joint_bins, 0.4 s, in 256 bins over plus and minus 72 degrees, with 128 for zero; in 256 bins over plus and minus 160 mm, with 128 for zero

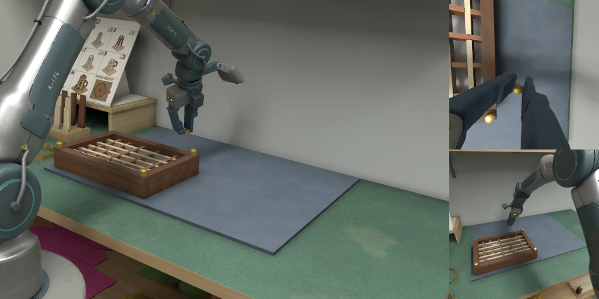R joints -4 30 89 21 42 95, 698 108 117, 32 26 -91, 93 -28 25, 16. Torso joints 78. Base. Camera -371 -696 506, 80 51 -32, 55 -83 6

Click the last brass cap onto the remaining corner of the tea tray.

111 128 129 124 124 138 0 128 128 128 128
